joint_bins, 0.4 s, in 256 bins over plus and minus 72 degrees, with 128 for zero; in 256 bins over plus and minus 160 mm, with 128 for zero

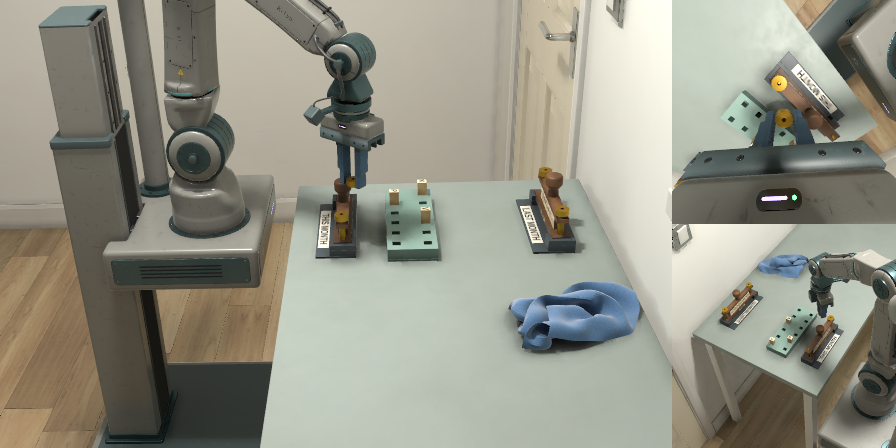R joints 5 -2 -21 126 -2 56 -75, 358 -150 912, -1 0 -100, -77 64 1, 25. Torso joints 370. Camera 405 -1619 1594, -5 88 -47, 100 3 -4

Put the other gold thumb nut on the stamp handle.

112 115 132 135 124 133 82 35 128
